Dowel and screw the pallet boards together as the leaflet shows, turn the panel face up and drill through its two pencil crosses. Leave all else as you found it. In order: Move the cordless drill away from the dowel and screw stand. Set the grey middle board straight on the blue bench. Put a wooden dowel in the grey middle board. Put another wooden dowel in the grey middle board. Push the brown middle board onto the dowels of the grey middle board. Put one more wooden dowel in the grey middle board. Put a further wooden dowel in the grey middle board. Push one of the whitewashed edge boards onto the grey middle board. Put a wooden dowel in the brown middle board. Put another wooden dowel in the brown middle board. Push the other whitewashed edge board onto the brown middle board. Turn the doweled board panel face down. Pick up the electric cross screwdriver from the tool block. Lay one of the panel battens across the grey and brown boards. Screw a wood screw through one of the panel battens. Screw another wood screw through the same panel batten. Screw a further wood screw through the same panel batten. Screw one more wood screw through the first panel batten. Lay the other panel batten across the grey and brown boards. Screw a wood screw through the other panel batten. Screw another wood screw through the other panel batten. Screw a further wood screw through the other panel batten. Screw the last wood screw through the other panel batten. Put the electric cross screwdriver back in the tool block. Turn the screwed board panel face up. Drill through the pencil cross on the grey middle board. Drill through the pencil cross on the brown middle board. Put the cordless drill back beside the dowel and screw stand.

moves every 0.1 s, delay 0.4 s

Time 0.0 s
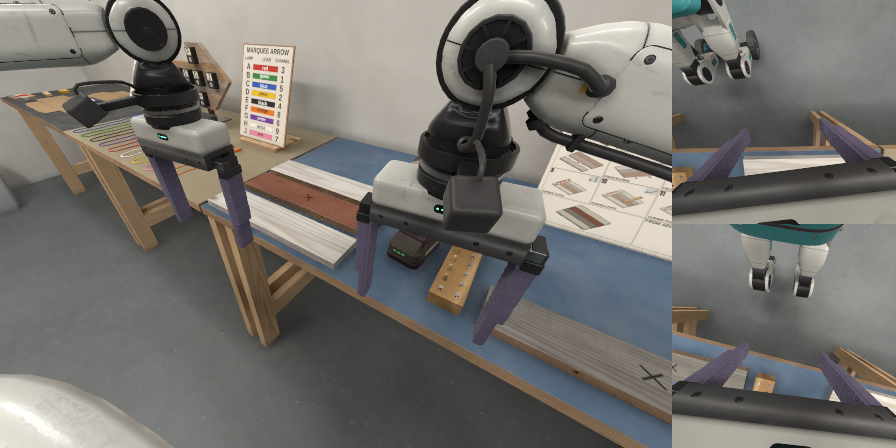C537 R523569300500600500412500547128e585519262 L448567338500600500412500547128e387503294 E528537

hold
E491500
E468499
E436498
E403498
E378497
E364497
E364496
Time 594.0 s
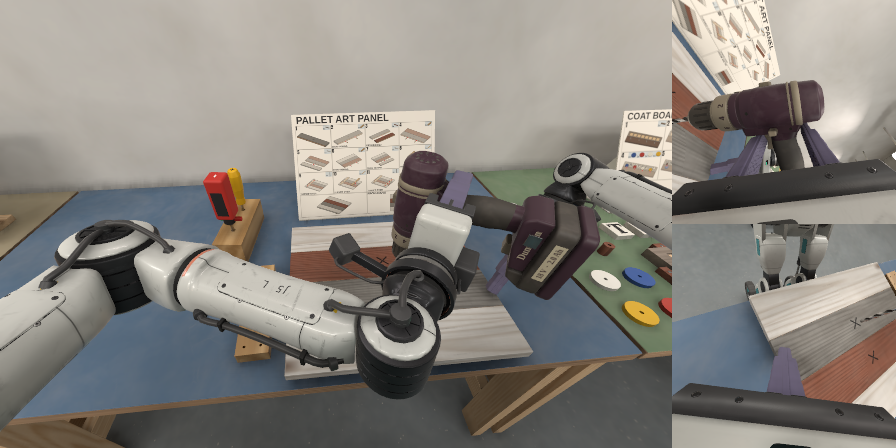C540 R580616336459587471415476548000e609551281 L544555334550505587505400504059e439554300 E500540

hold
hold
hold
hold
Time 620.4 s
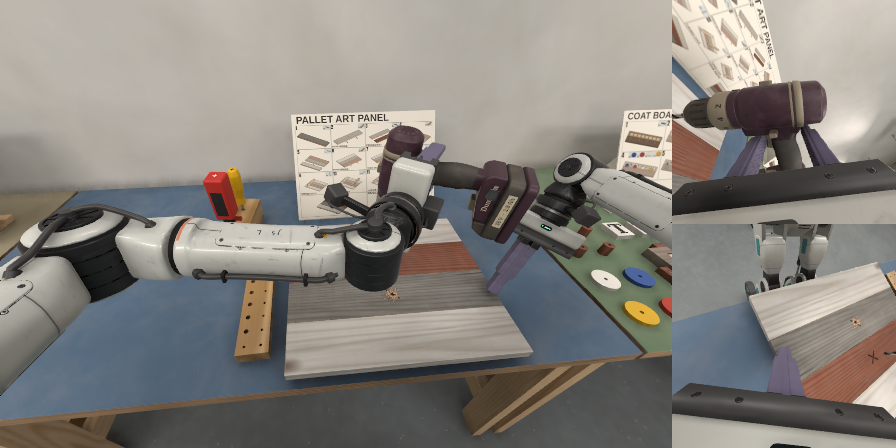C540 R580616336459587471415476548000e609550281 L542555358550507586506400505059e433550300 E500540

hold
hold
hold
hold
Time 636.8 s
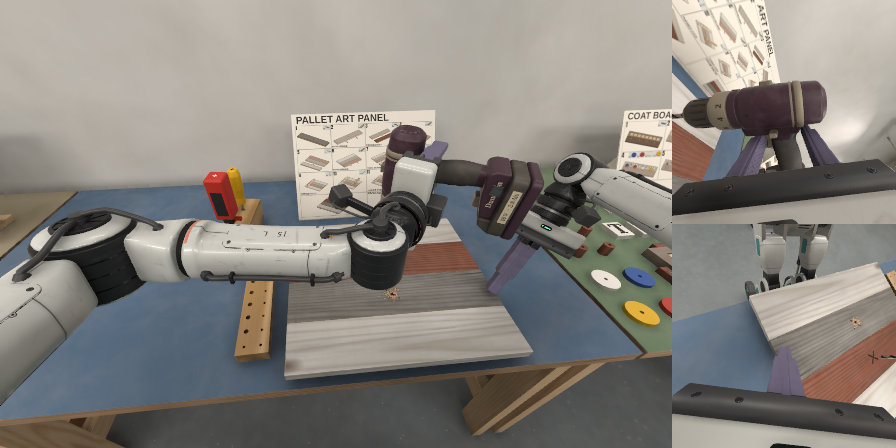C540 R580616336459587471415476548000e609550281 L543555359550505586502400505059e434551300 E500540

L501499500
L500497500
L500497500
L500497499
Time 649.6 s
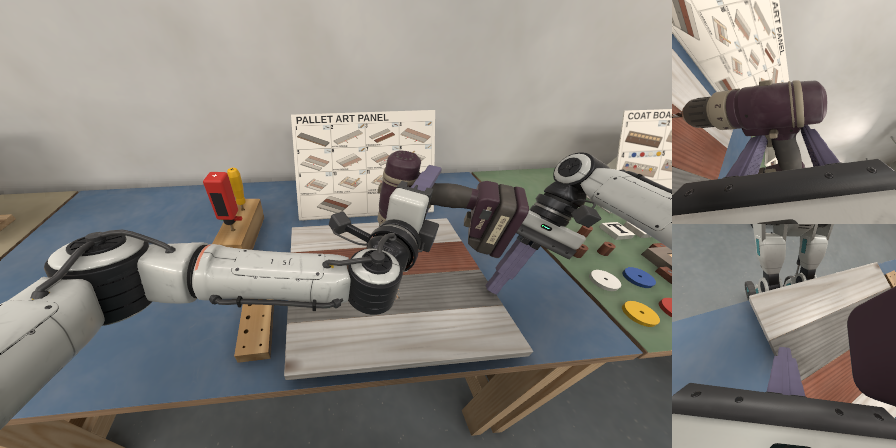C540 R580616336459587471415476548000e609550281 L543566359550505586502400505059e434558299 E500540

hold
hold
hold
hold
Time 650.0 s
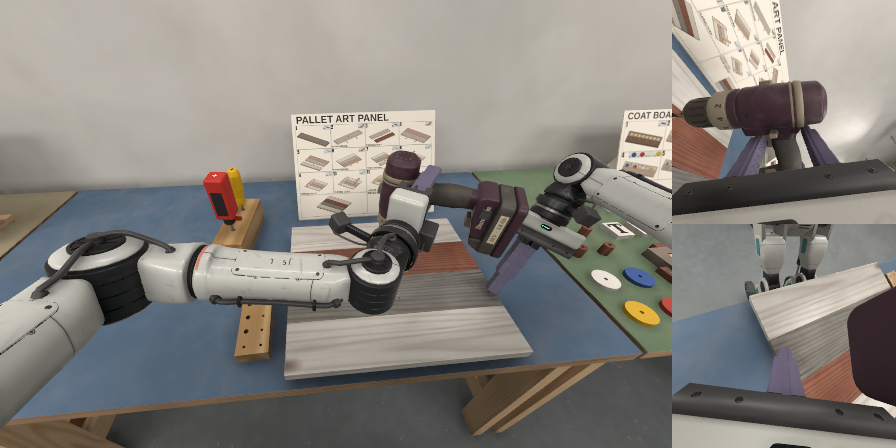C540 R580616336459587471415476548000e609550281 L543566359550505586502400505059e434558299 E500540

hold
hold
hold
hold
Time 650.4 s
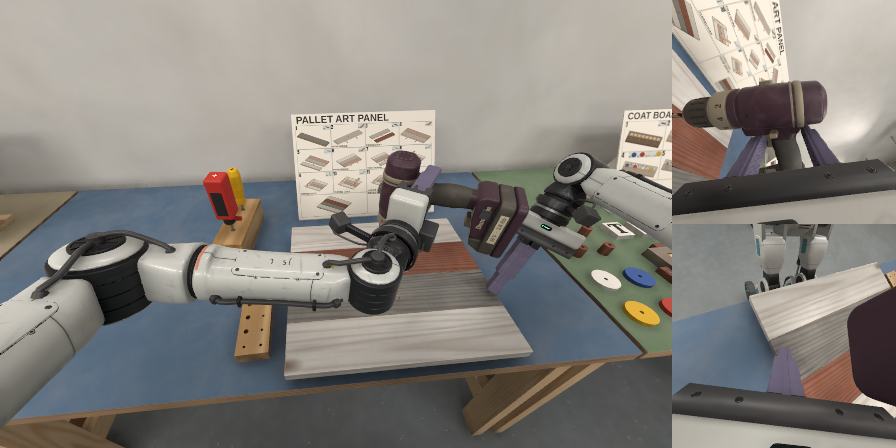C540 R580616336459587471415476548000e609550281 L543566359550505586502400505059e434558299 E500540

hold
hold
hold
hold
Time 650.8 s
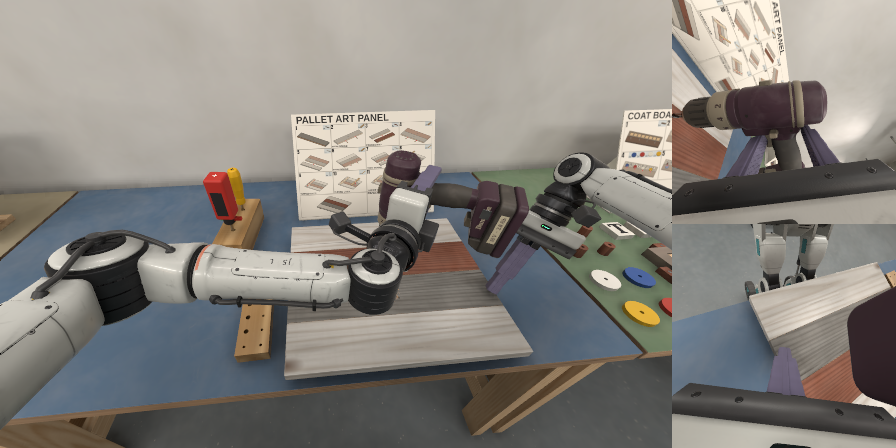C540 R580616336459587471415476548000e609550281 L543566359550505586502400505059e434558299 E500540

hold
hold
hold
hold
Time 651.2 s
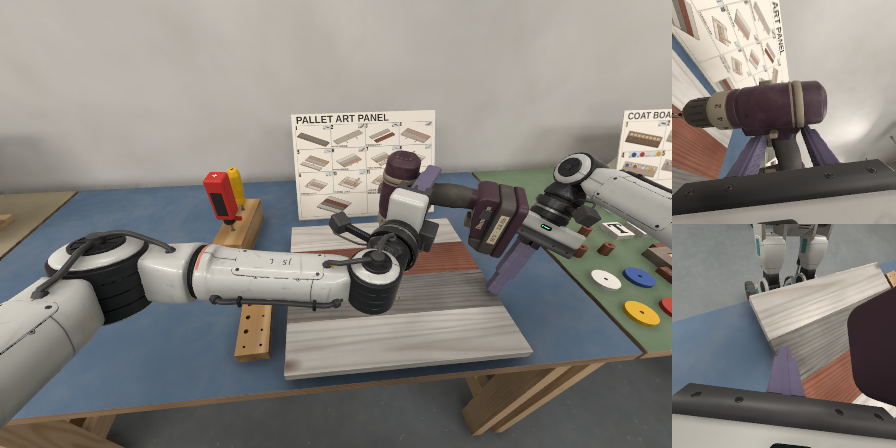C540 R580616336459587471415476548000e609550281 L543566359550505586502400505059e434558299 E500540

hold
hold
hold
hold
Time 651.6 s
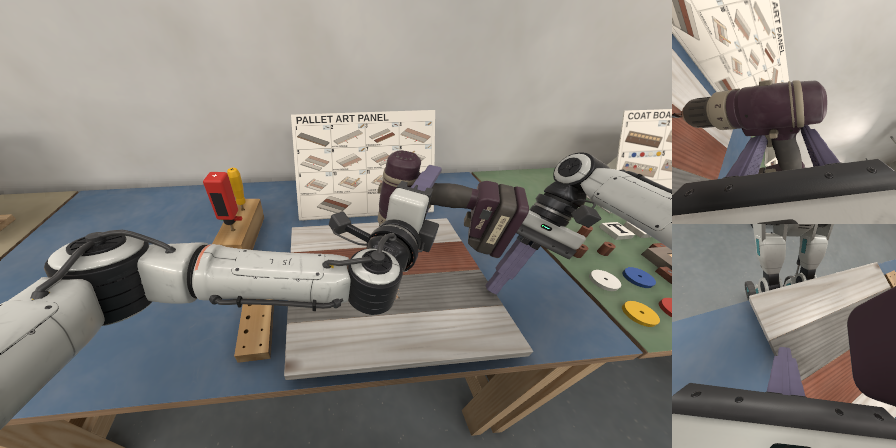C540 R580616336459587471415476548000e609550281 L543566359550505586502400505059e434558299 E500540

hold
hold
L500495499499500499500
hold
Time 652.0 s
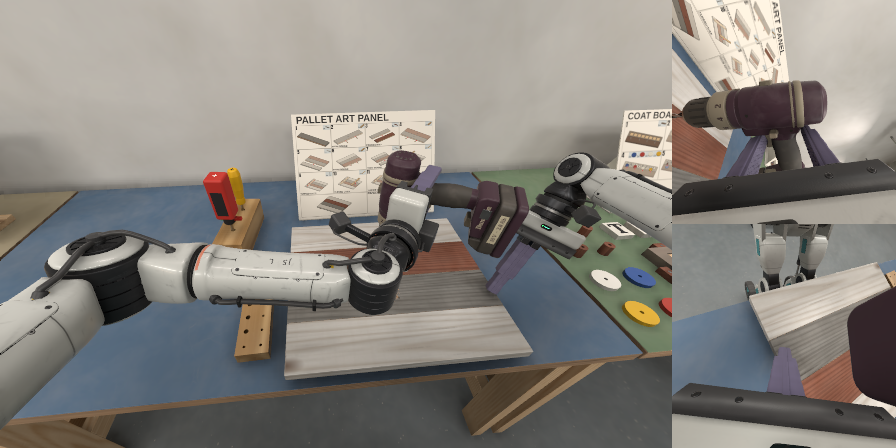C540 R580616336459587471415476548000e609550281 L543566359550505586502400505059e434558299 E500540

hold
hold
hold
hold
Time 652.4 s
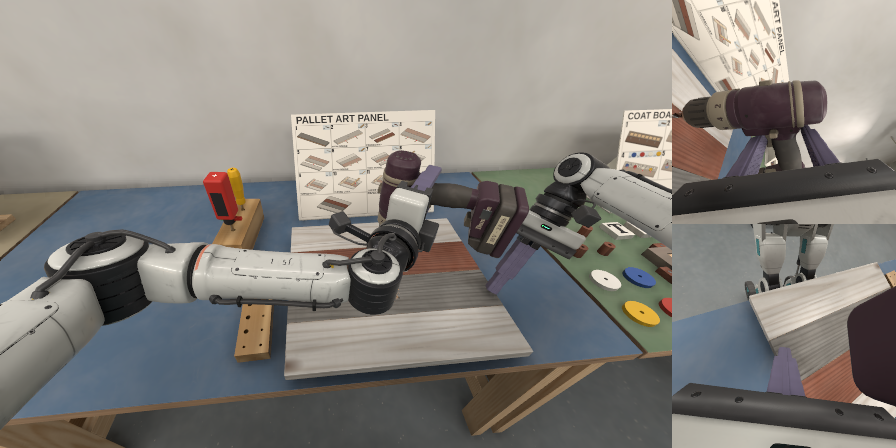C540 R580616336459587471415476548000e609550281 L543566359550505586502400505059e434558299 E500540

L499496500499499499500
hold
hold
hold
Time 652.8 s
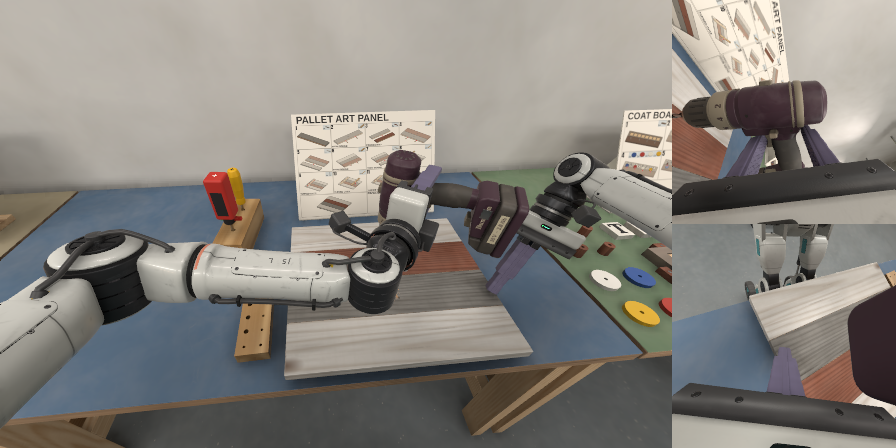C540 R580616336459587471415476548000e609550281 L543566359550505586502400505059e434558299 E500540

hold
L500496499
hold
hold
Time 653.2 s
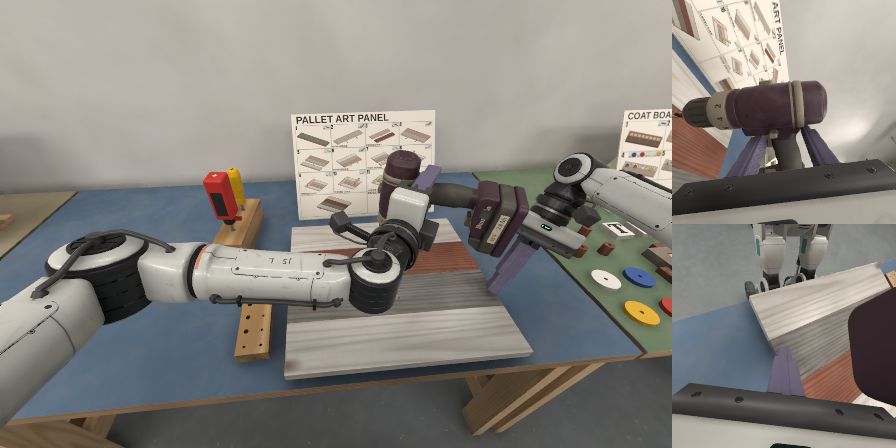C540 R580616336459587471415476548000e609551281 L543566359550505586502400505059e434558299 E500540

hold
hold
hold
hold
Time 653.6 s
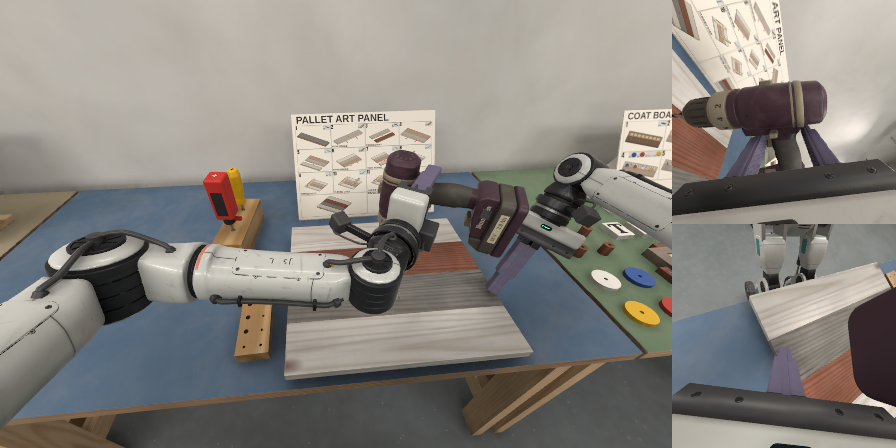C540 R580616336459587471415476548000e609551281 L543566359550505586502400505059e435558299 E500540

hold
hold
hold
hold
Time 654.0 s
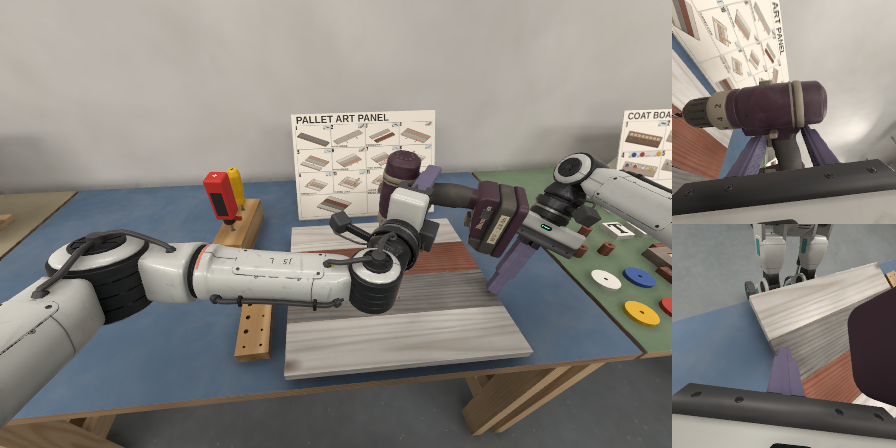C540 R580616336459587471415476548000e609551281 L543566359550505586502400505059e435558299 E500540

hold
hold
hold
hold
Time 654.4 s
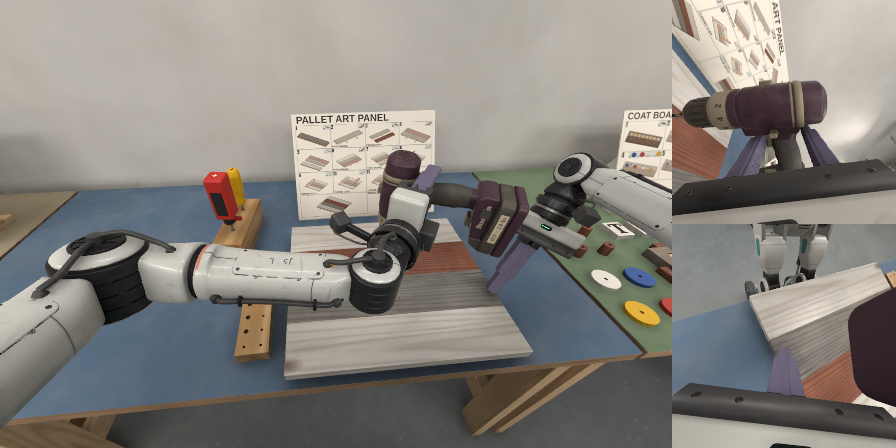C540 R580616336459587471415476548000e609551281 L543566359550505587502400505059e435558299 E500540

hold
hold
hold
hold
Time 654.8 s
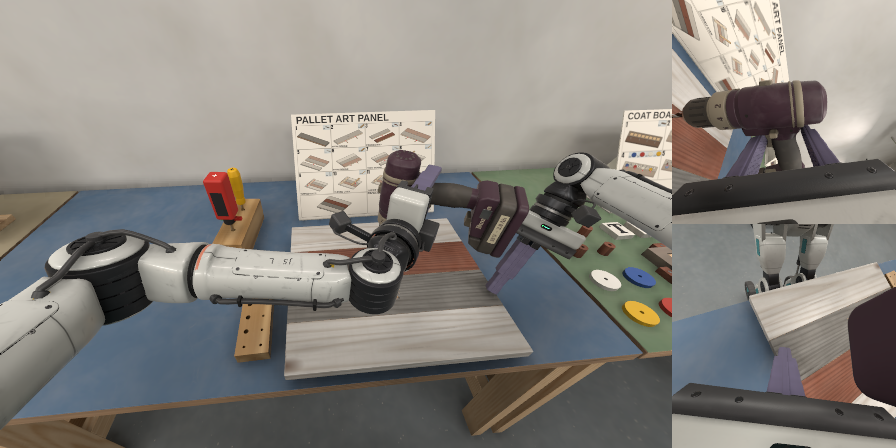C540 R580616336459587471415476548000e609551281 L543566359550505587502400505059e435558299 E500540

hold
hold
hold
hold
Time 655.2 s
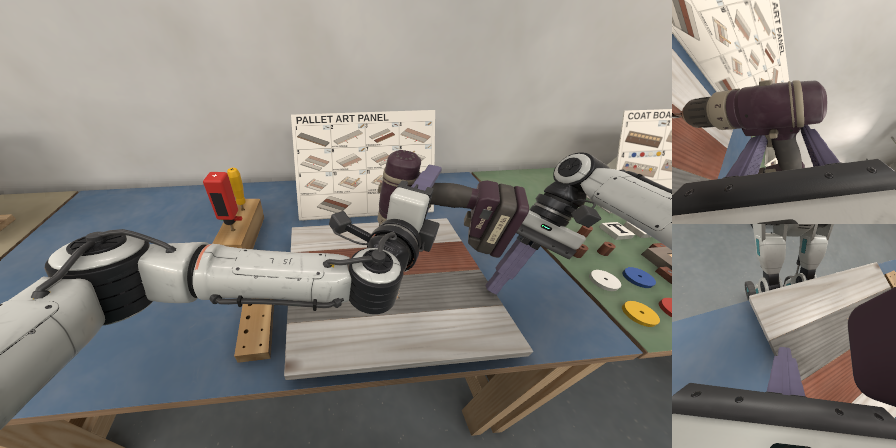C540 R580616336459587471415476548000e609550281 L543566359550505587502400505059e435558299 E500540

hold
hold
hold
hold
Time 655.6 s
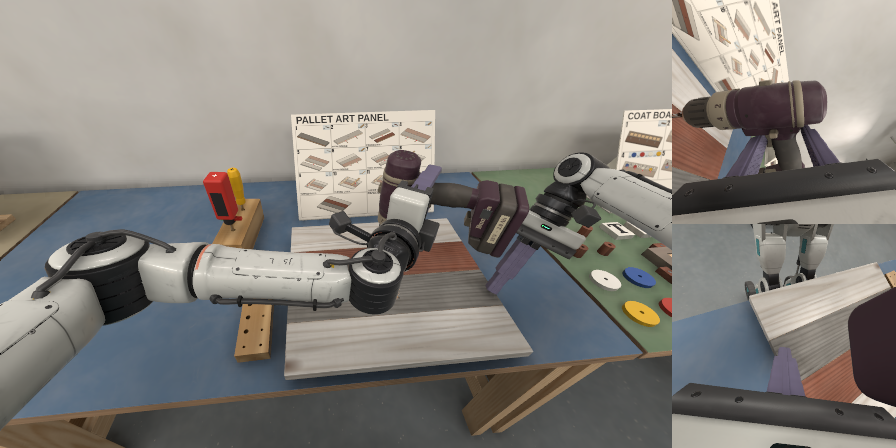C540 R580616336459587471415476548000e609550281 L543566359550505587502400505059e435558299 E500540

hold
hold
hold
hold
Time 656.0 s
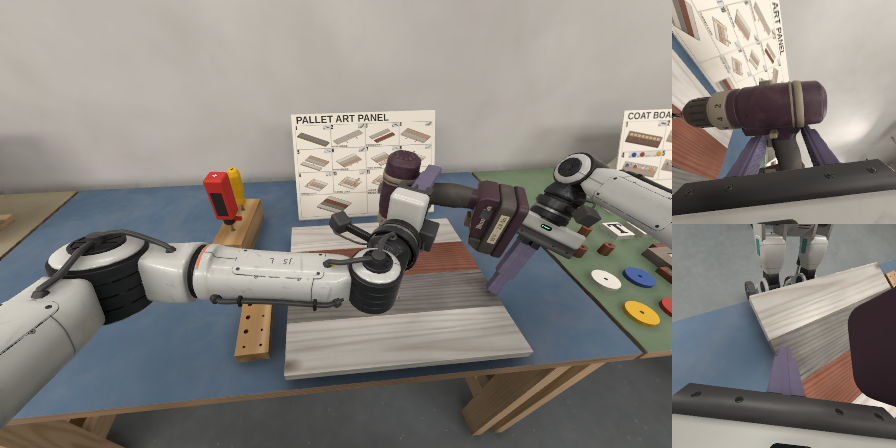C540 R580616336459587471415476548000e609550281 L543566359550505587502400505059e435558299 E500540

hold
hold
hold
hold
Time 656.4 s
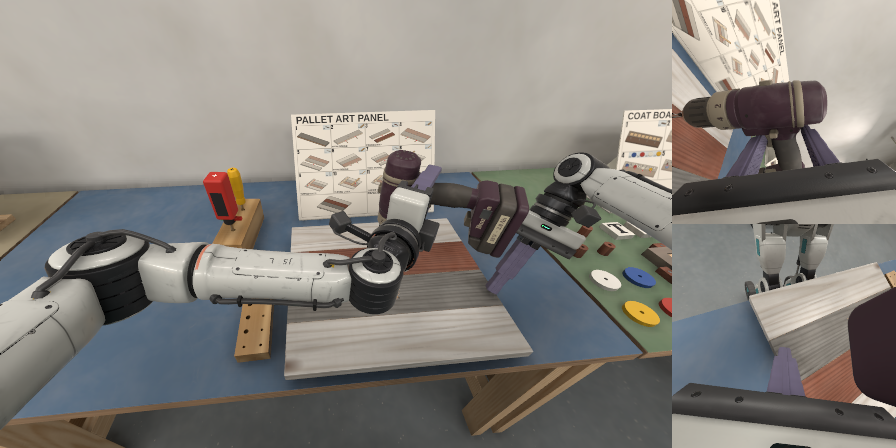C540 R580616336459587471415476548000e609550281 L543566359550505587502400505059e435558299 E500540

hold
hold
hold
hold
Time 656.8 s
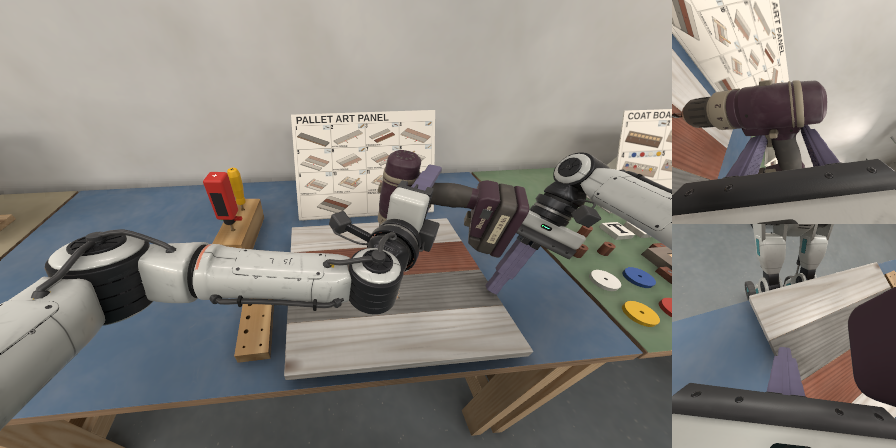C540 R580616336459587471415476548000e609550281 L543566359550505587502400505059e435558299 E500540

hold
hold
hold
hold
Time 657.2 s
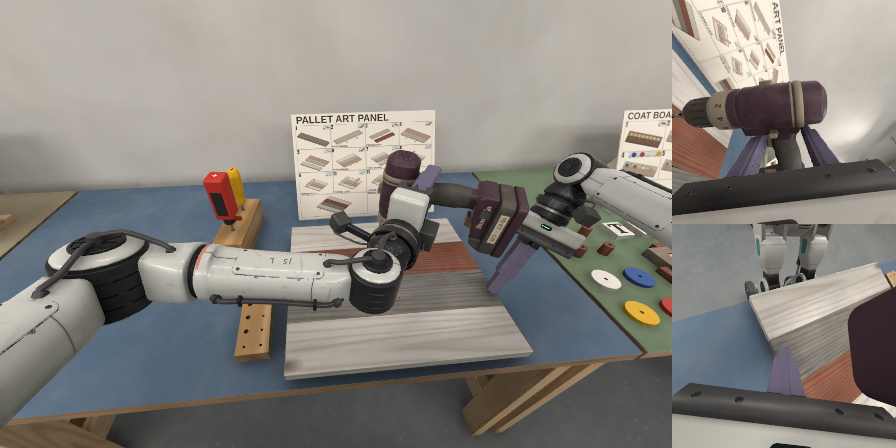C540 R580616336459587471415476548000e609550281 L543566359550505587502400505059e435558299 E500540

hold
hold
hold
hold
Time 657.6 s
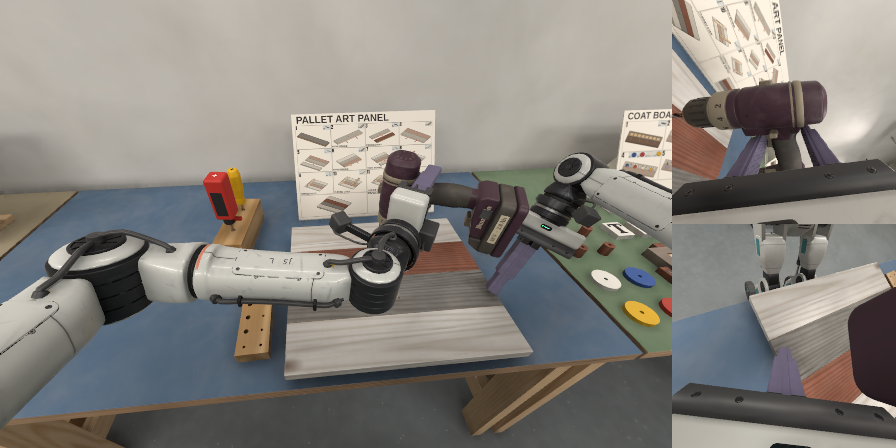C540 R580616336459587471415476548000e609550281 L543566359550505587502400505059e435558299 E500540

hold
hold
hold
hold
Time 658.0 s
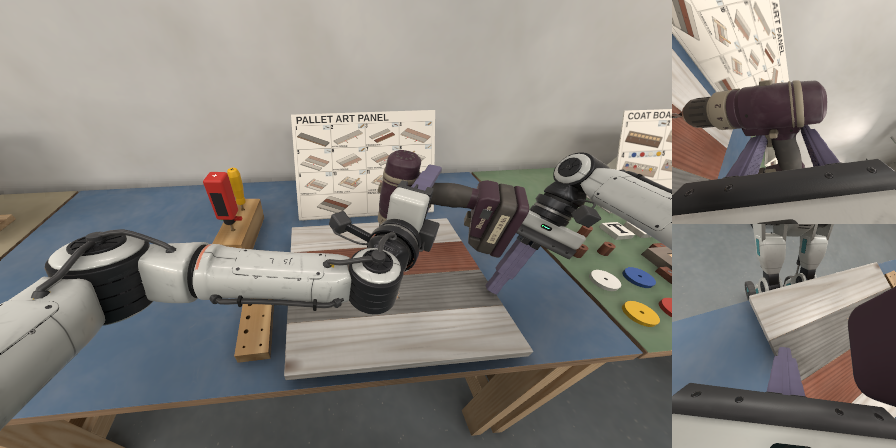C540 R580616336459587471415476548000e609550281 L543566359550505587502400505059e435558299 E500540

hold
hold
hold
hold
